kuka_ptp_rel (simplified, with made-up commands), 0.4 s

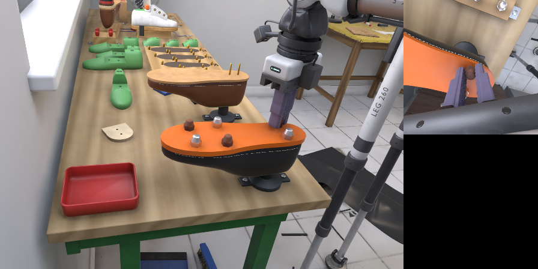R joints -46 109 78 128 68 88 -5, 573 -135 129, 0 0 -100, -98 -21 0, 15. Torso joints 590. Camera 998 189 395, -52 -67 -53, -82 56 10

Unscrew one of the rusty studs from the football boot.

PTP_REL {A1 0.13, A2 -0.04, A3 -0.05, A4 0.11, A5 0.26, A6 0.05, A7 -48.09}
GRIP(7.2)
